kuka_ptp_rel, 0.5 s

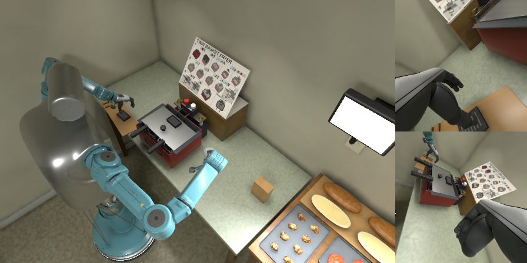R joints 66 91 -56 103 115 -66 -41, 402 -420 1132, 0 0 -100, 64 77 0, 0, tips 21 44 81, 17 48 124, 6 44 75. L joints 73 75 -109 124 17 -50 86, 391 328 910, 0 -1 -100, -100 -6 0, 69, tips 15 -5 124, 21 -89 126, 4 -89 125. Torso joints 394. Base. Camera -28 -849 2139, 41 47 -78, 75 -66 -1

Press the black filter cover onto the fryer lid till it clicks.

L: PTP_REL {A1 -6.00, A2 3.44, A3 -1.00, A4 -6.56, A5 -8.27, A6 10.16, A7 3.80}
L: GRIP(70.0)
